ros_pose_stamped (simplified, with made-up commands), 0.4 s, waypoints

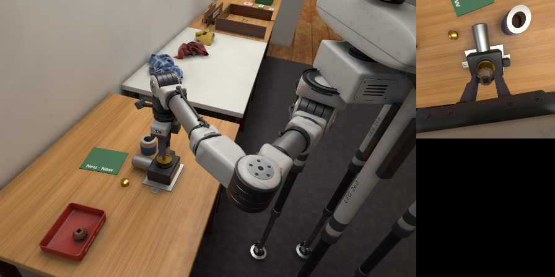R 657 -55 123, 0 0 -100, -32 -95 0, 34. Base. Camera 661 617 718, -16 -76 -63, -99 12 10
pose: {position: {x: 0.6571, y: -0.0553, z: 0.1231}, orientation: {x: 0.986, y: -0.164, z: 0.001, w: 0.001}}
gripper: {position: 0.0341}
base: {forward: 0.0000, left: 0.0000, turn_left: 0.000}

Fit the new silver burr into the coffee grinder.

pose: {position: {x: 0.6571, y: -0.0553, z: 0.1151}, orientation: {x: 0.986, y: -0.164, z: 0.001, w: 0.001}}
gripper: {position: 0.0000}
base: {forward: -0.0005, left: -0.0001, turn_left: 0.000}
